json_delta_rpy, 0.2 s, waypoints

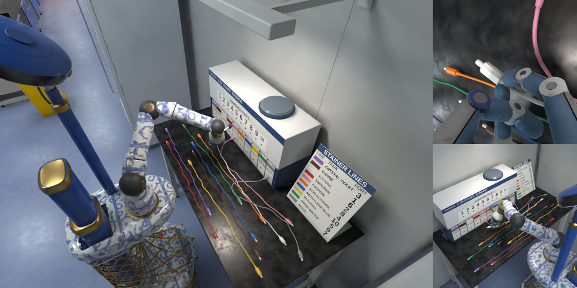R 561 174 911, 19 47 -86, -32 -80 -51, 14, tips 0 28 100, 9 1 144, -9 1 144. Base. Camera 114 -739 1892, 31 64 -70, 88 -47 -3

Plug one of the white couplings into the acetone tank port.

{"arm": {"position": {"x": 4.4, "y": 16.8, "z": 0.7}, "rotation": {"roll": 0.0, "pitch": 0.0, "yaw": -9.0}, "grip": 0.00, "thumb": {"thumb_x": 0.0, "thumb_y": -0.1, "thumb_z": 0.1}, "index": {"index_x": -14.0, "index_y": -0.5, "index_z": -7.1}, "middle": {"middle_x": 13.9, "middle_y": -1.1, "middle_z": -7.0}}, "base": {"forward": 0.0, "left": 0.1, "turn_left": 0.0}}
